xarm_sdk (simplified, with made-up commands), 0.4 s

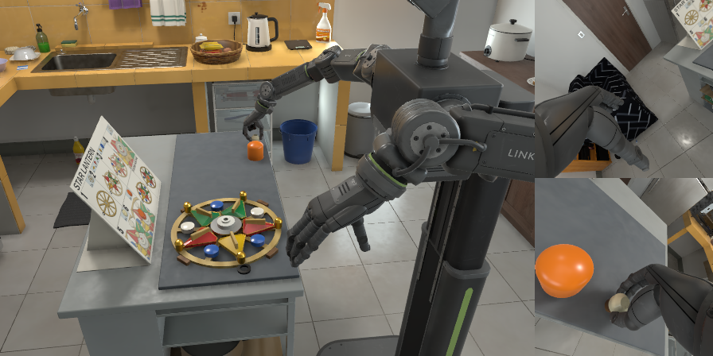R 382 -679 49, -17 4 -98, 97 -18 -18, 25, tips 13 19 104, 20 57 106, 5 57 105, -8 33 51, -17 33 46. L 358 430 427, 0 0 -100, -100 0 0, 81, tips 13 10 103, 18 -89 104, 3 -90 105, -11 -90 102, -24 -88 86. Base. Camera 488 894 830, -8 -85 -52, -99 10 0
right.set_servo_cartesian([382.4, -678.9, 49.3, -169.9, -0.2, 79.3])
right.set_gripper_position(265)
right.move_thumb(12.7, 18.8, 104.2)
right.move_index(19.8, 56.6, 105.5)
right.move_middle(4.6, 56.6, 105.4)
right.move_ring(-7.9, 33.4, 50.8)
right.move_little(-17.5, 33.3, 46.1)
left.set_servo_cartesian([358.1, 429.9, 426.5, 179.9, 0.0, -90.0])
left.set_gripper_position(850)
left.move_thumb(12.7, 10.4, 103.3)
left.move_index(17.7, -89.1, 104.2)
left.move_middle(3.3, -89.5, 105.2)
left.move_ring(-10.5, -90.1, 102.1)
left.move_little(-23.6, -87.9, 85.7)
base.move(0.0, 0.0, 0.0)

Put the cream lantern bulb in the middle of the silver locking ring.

right.set_servo_cartesian([383.4, -677.3, 68.3, -169.8, -0.2, 79.3])
right.set_gripper_position(106)
right.move_thumb(13.6, 33.8, 100.3)
right.move_index(18.9, 48.2, 103.0)
right.move_middle(4.9, 47.2, 102.3)
right.move_ring(-7.8, 34.4, 47.5)
right.move_little(-17.8, 34.4, 42.9)
left.set_servo_cartesian([358.1, 429.8, 426.6, 179.9, 0.0, -90.0])
left.move_thumb(12.6, 10.3, 103.3)
base.move(0.0, 0.1, 0.0)
